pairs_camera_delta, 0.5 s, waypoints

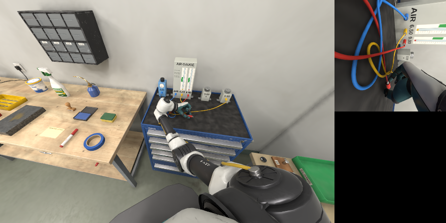R 153 27 778, 70 67 25, 41 -67 62, 11, tips 14 28 124, 15 65 125, 6 44 74, -10 40 66, -21 39 59. Base. Camera 574, 0 -72 -70

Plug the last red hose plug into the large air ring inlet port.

position x=+0 y=+2 z=+1 rotation rx=+0.6 ry=+0.4 rz=-0.4 grip=-6 thumb thumb_x=+0 thumb_y=+4 thumb_z=+0 index index_x=+0 index_y=-4 index_z=+0 middle middle_x=+1 middle_y=-1 middle_z=-1 little little_x=+0 little_y=+1 little_z=-1 | base forward=+0 left=+0 turn_left=+0.0
